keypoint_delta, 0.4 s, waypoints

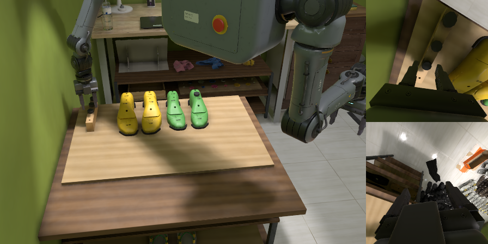R 602 730 1070, 0 100 0, 73 0 -68, 94. L -422 789 1331, 0 100 0, 94 0 35, 44. Base. Camera 892, 0 55 83, 100 1 0

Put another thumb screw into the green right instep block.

R500500500 L500525498501499500501499499 B500500500
